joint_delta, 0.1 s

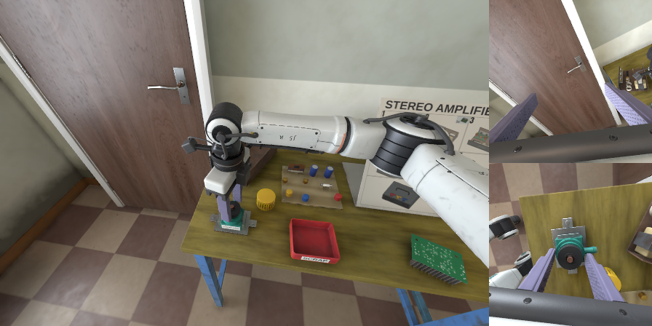R joints 81 19 -85 92 -99 93 17, 453 -41 873, 0 0 -100, 83 -56 0, 57. L joints 36 78 39 139 -83 91 18, 360 305 1289, 92 -23 -32, -34 -88 -33, 128. Torso joints 343. Base. Head -11 43. Camera 151 -16 1317, 72 -14 -68, -19 -98 0

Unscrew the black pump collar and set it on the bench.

R490499512500492509763500 B500500500
